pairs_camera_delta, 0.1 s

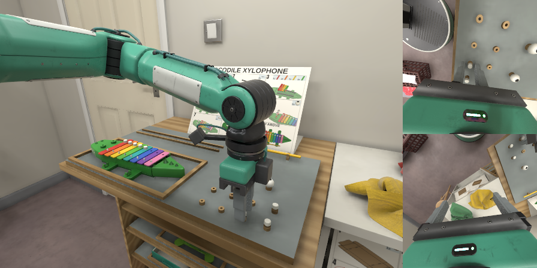R 319 -37 214, 3 93 36, -57 -28 77, 110. L 82 146 428, 4 93 36, 53 -33 78, 23. Base. Camera 336, -4 -93 -36

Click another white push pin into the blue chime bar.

R: position x=+0 y=+0 z=+0 rotation rx=+0.0 ry=+0.0 rz=+0.0 | L: position x=+0 y=-1 z=+0 rotation rx=+0.5 ry=+0.0 rz=+0.0 grip=-23 | base forward=+0 left=+0 turn_left=+0.0
